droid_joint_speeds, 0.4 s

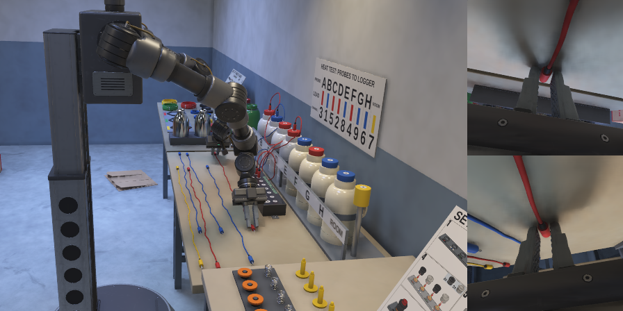R joints 67 -6 -141 54 -77 -7 74, 484 -267 777, 1 -66 -75, 100 1 0, 15. L joints 65 29 -123 58 -67 -30 44, 486 521 776, 0 65 -76, -100 0 0, 16. Torso joints 857. Base. Camera 118 -1598 1460, 20 93 -31, 98 -20 5

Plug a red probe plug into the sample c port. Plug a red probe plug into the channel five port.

[0.00, 0.00, 0.00, -0.01, 0.00, 0.00, 0.00, 1.00, -0.01, -0.01, 0.00, -0.01, 0.00, -0.02, 0.02, 1.00, 0.000, 0.000, 0.000, 0.000]
